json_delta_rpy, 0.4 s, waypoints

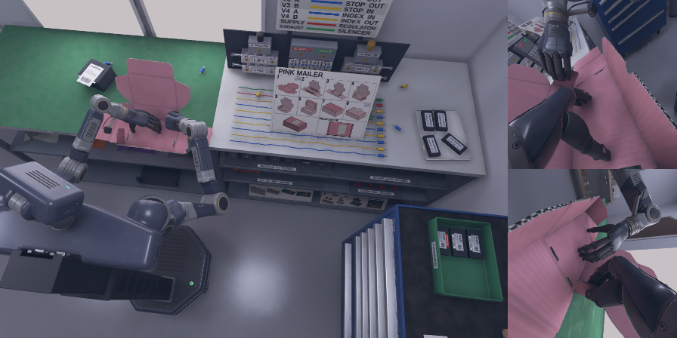R 579 -126 904, 65 11 -75, -3 99 11, 0, tips 13 38 125, 21 52 124, 4 53 126, -12 53 122, -28 49 109. L 539 23 864, 2 -3 -100, -11 99 -3, 96, tips 15 13 122, 21 -106 124, 4 -107 125, -13 -107 121, -28 -105 102. Base. Camera -122 -560 2140, 38 5 -92, 11 -99 -1

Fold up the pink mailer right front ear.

{"right": {"position": {"x": 3.3, "y": -0.4, "z": -2.0}, "rotation": {"roll": 0.1, "pitch": 1.9, "yaw": 0.0}, "thumb": {"thumb_x": 0.1, "thumb_y": -0.9, "thumb_z": 0.1}, "index": {"index_x": 0.0, "index_y": 1.0, "index_z": 0.0}, "middle": {"middle_x": 0.0, "middle_y": 1.0, "middle_z": 0.0}, "ring": {"ring_x": -0.1, "ring_y": 1.1, "ring_z": 0.0}, "little": {"little_x": 0.1, "little_y": 0.0, "little_z": 0.0}}, "left": {"position": {"x": -0.4, "y": 1.3, "z": -18.5}, "rotation": {"roll": 1.7, "pitch": 1.3, "yaw": 0.3}, "grip": 0.93, "thumb": {"thumb_x": -0.9, "thumb_y": -4.8, "thumb_z": 1.0}, "index": {"index_x": 0.5, "index_y": -0.5, "index_z": -0.2}, "middle": {"middle_x": -2.1, "middle_y": 3.9, "middle_z": 3.0}, "ring": {"ring_x": 0.0, "ring_y": -0.1, "ring_z": 0.0}, "little": {"little_x": 0.0, "little_y": -0.4, "little_z": 0.5}}, "base": {"forward": -0.1, "left": 0.0, "turn_left": 0.0}}
